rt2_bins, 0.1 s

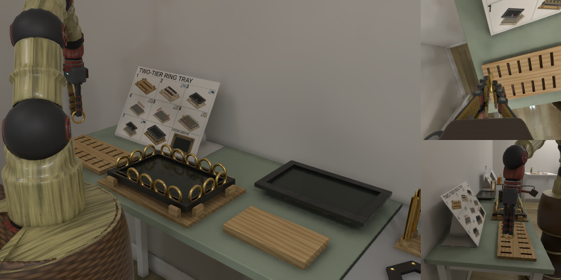R 474 630 116, 2 6 -100, -14 -99 -6, 7. Base. Camera -325 -807 635, 68 63 -37, 69 -73 2

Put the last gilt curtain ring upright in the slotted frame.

0 124 108 130 128 128 112 254 128 128 128
